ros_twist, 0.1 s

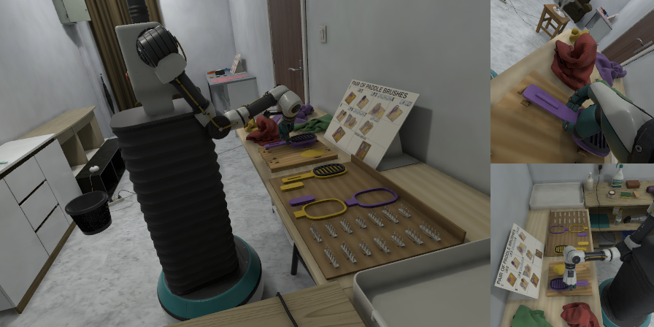R 484 -76 56, 6 -1 -100, 20 98 0, 24, tips 15 24 124, 24 63 125, 6 64 125, -10 43 56, -22 42 51. Base. Camera -71 -1140 525, 28 86 -42, 92 -36 -14

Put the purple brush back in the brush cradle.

twist: {linear: {x: -0.002, y: 0.010, z: -0.029}, angular: {x: 0.00, y: 0.00, z: 0.00}}
gripper: {position: 0.010}
thumb: {thumb_x: 0.000, thumb_y: 0.000, thumb_z: 0.000}
index: {index_x: 0.000, index_y: 0.000, index_z: 0.000}
middle: {middle_x: 0.000, middle_y: 0.000, middle_z: 0.000}
ring: {ring_x: 0.000, ring_y: 0.000, ring_z: 0.000}
little: {little_x: 0.000, little_y: 0.000, little_z: 0.000}
cmd_vel: {linear: {x: 0.000, y: 0.000}, angular: {z: 0.00}}
